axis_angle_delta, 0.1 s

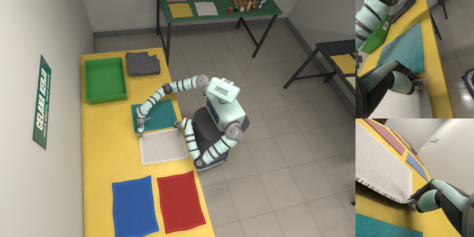R 650 -94 24, 13 23 -96, 48 84 26, 0, tips 13 37 104, 19 42 105, 3 40 105. L 352 -51 23, -7 15 -99, -43 89 17, 0, tips 16 -34 104, 18 -46 105, 4 -38 102. Base. Camera 776 601 1532, -26 -43 -87, -92 38 9

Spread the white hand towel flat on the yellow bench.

right position: 0.0 0.0 0.0; thumb: 0.2 1.4 -0.8; index: -0.2 -0.7 -0.5; middle: 0.0 0.4 -0.2
left position: 0.0 0.0 0.0; rotation: 1.00 -0.07 0.03 0.1; thumb: -0.1 -1.6 -0.9; index: -0.1 0.8 -0.5; middle: -0.1 -0.8 0.1
base: 0.0 0.0 0.0
